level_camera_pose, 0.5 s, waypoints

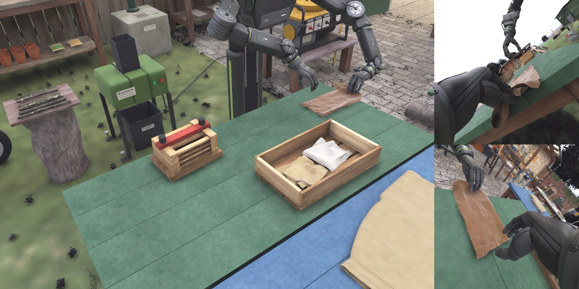R 351 756 1390, 8 100 -3, 91 -9 -40, 34, tips 12 16 105, 18 62 105, 4 63 105, -10 63 102, -23 65 92. L 576 839 1485, -51 73 -46, 55 68 49, 0, tips 14 -32 106, 19 -44 106, 5 -42 107, -11 -39 103, -24 -39 92. Base. Camera 858, -4 60 80, 100 6 0
R588689598508600497591491460034t500500500i500500500m500500500r500500500l500500500 L644710621449573454555568549000t500500500i500500500m500500500r500500500l500500500 B500500500

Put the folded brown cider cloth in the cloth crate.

L643704621451575456556566550000t503466483i496519492m499511493r500501500
